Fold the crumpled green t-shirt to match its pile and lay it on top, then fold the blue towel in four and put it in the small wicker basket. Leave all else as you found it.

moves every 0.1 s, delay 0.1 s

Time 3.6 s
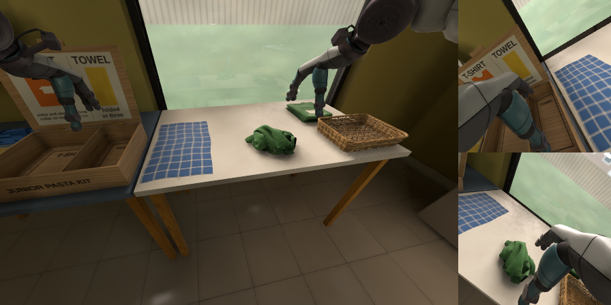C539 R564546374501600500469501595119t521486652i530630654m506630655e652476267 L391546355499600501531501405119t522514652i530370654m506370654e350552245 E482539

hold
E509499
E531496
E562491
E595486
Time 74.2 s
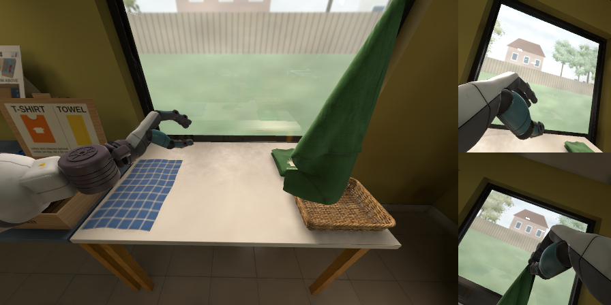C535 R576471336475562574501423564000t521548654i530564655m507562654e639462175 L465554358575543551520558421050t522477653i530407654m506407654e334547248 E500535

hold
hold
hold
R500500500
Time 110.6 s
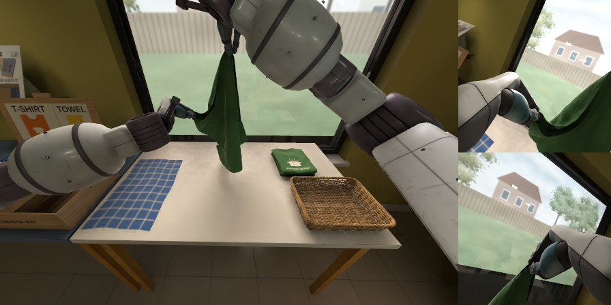C535 R502499409502577564528439574000t521548654i530564655m507561654e587534323 L461551395553542574568531434000t519449654i525434655m506437655e354562281 E500535

hold
hold
hold
hold
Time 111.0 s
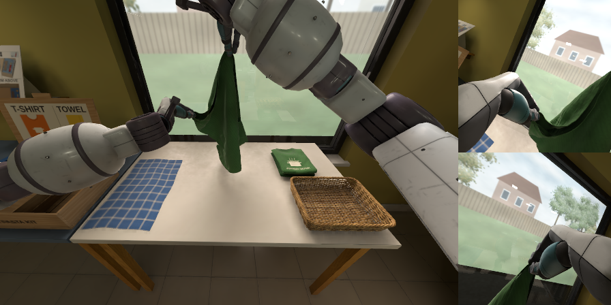C535 R502499409502577564528439574000t521548654i530564655m507561654e587534323 L461551395553542574568531434000t519449654i525434655m506437655e354562281 E500535

hold
hold
R503501496500498499500 L500497498500502502500
R506502492499497499500 L501494495500504505500
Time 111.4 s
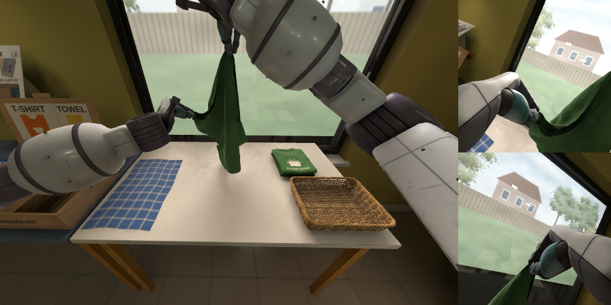C535 R502499409502577564528439574000t521548654i530564655m507561654e587534323 L461551395553543573567531433000t519449654i525434655m506437655e354561280 E500535

R510504487499495499500e519503494 L501489492500505508500
R513505484499494499500 L501487489500506510500
R514505483499493498500 L502486488500507510500
R513506483498493498500 L502486489500507510500
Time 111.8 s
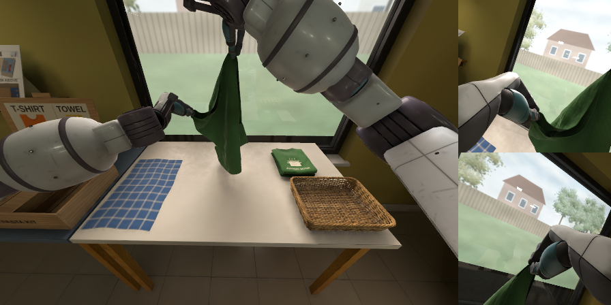C535 R506501404499578563521439576000t521548654i530564655m507561654e596537320 L462547391553549569558539428000t519449654i525435655m506437655e351556278 E500535

R513506483498493498500 L501486490500507510500e493481493
R513506484498493498500 L501486489500508511500
R513505483498493499500 L502486489500508511500
R513506483498493499500 L502487489499507511500
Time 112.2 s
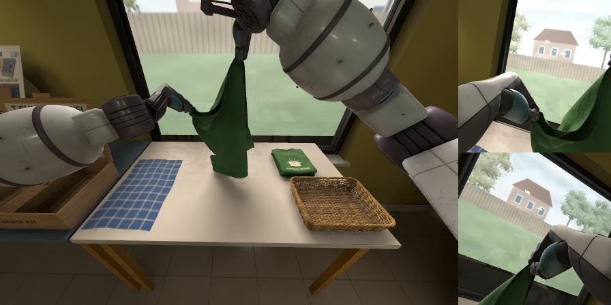C535 R511503397495579561512440579000t521548654i530563655m507562654e604539316 L462542387552556565545547424000t519449654i525435655m506437655e349550275 E500535

R513506483498494498500 L502486489499507510500
R513507484498494498500 L501486489500507510500
R513505484498493498500e522503487 L501486490500507510500
R513506483498493498500e523503486 L502486489500508511500
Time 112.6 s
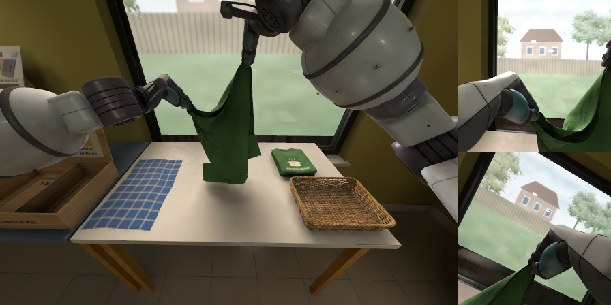C535 R516506390491581559503441581000t521548654i530563655m507562654e613543312 L463537382548564559529552420000t519449654i525435655m506437655e346544273 E500535

R513506483498493498500e521503486 L503486489500508511500
R513506483498493498500 L502486489500507510500
R513505484498493499500 L502486489500507510500
R513506484498493499500 L502487489500507511500
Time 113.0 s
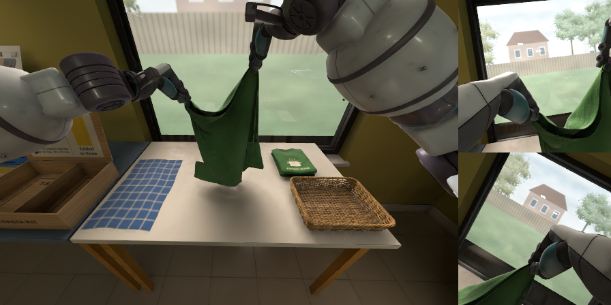C535 R522509381488582555491444582000t521548654i530563655m507562654e624546304 L464531377543572554509556418000t519449654i525435655m506437655e345536271 E500535

R513506484498493498500 L502486489500507511500e498482496
R513506483498493498500 L502486489500507510500
R513505483498493498500 L502486489500507510500
R513505483499493498500 L503486489499508511500
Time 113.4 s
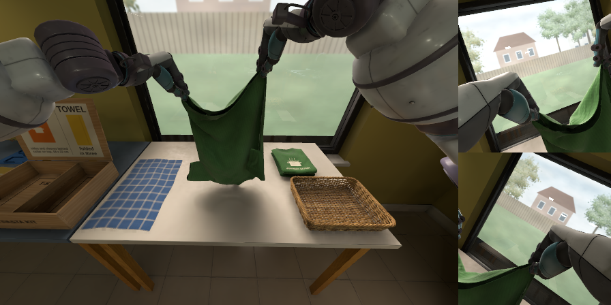C535 R528511374484584552481446582000t521548654i530563655m507562655e633548297 L464525371536578550492557418000t519449654i525435655m506437655e344529269 E500535

R513506484499493498500 L503486489499508511500
R513506484498493499500e521501479 L503487489500507510500
R513506484498493499500e518500480 L502487489500507510500
R513505484498494498500 L502487489500507510500
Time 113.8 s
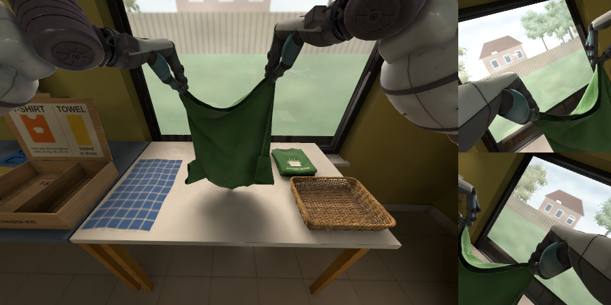C535 R532514368481585549473448581000t521548654i530563655m507562655e639549291 L465521367529583547476554419000t519449654i525435655m506437655e345525269 E500535

R510505487498495498500 L502489491500506509500
R507503491499496499500 L501493494500504506500
R503502496 L500496497499502503500
hold
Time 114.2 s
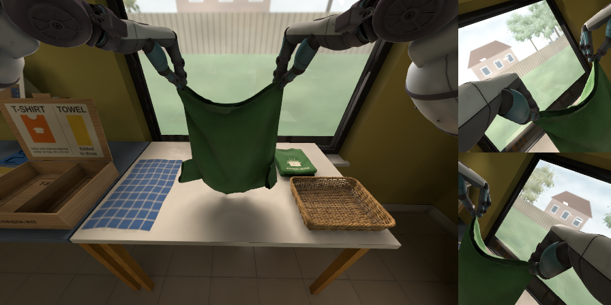C535 R537516362480586546465450579000t521548654i530563655m507562655e645550284 L466516363522586545463551422000t519449654i525435655m506437655e346521270 E500535

hold
hold
hold
hold
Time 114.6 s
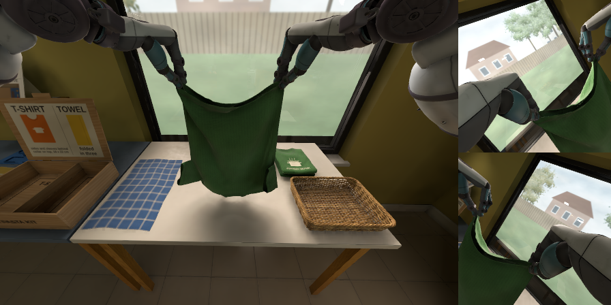C535 R537516362479586546465450579000t521548654i530563655m507562655e645550284 L465516363522587544462549422000t519449654i525435655m506437655e346521270 E500535

R501500499
R501500499
hold
hold
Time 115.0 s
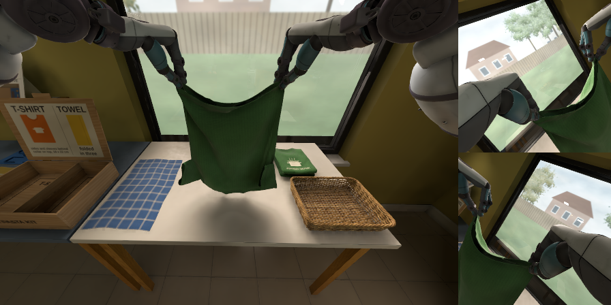C535 R537516361479586546465450579000t521548654i530563655m507562655e646550283 L466516363522587544462550422000t519449654i525435655m506437655e346521270 E500535

hold
hold
hold
hold
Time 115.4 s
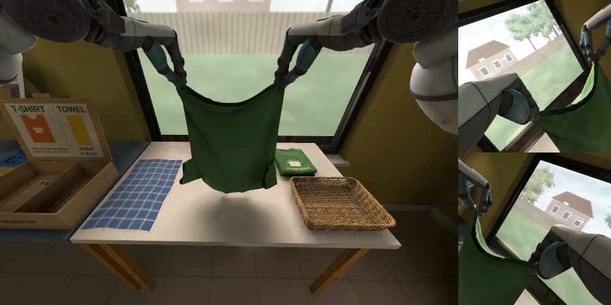C535 R537516361479586546465450579000t521548654i530563655m507562655e646550283 L466516363522587544462550422000t519449654i525435655m506437655e346521270 E500535

hold
hold
hold
hold
